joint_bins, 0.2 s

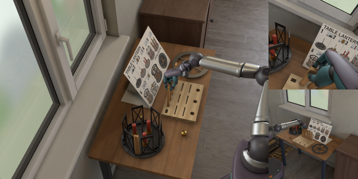R joints 87 73 80 78 -48 48 -13, 546 -345 185, 6 26 -96, 100 -6 5, 1, tips 15 34 124, 16 56 126, 6 43 70, -10 40 61, -20 39 55. Torso joints 595. Base. Camera 315 852 1631, 22 -60 -77, -96 -28 -5

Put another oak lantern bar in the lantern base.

128 119 134 123 134 138 130 1 128 128 128 128 128 128 128 128 127 128 128 127 128 128 127 128 128 128 128
